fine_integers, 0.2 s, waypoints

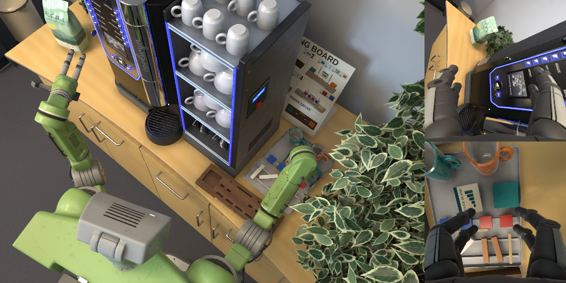R 648 -284 69, 27 -6 -96, -30 -95 -3, 69, tips 18 -42 146, 18 43 147, -18 42 147, -18 -42 147. L 444 524 440, 74 50 -44, 60 -20 78, 126, tips 18 74 147, 18 -74 147, -18 -74 147, -18 74 147. Base. Camera -19 -275 1493, 39 23 -89, 47 -88 -2
64794,-28386,6899,30578,-4799,4417,6898,1818,-4218,14634,1842,4280,14674,-1842,4225,14655,-1842,-4250,14685,44352,52358,44013,16934,18139,15054,12610,1842,7399,14658,1842,-7407,14654,-1842,-7407,14654,-1842,7406,14655,0,0,0

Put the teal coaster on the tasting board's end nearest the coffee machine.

68347,-31069,7182,30008,-4241,6326,6909,1818,-4237,14634,1842,4202,14594,-1842,4296,14661,-1842,-4311,14646,44310,52373,44027,16927,18145,15050,12610,1842,7400,14657,1842,-7408,14653,-1842,-7408,14653,-1842,7408,14653,-9,-23,-3
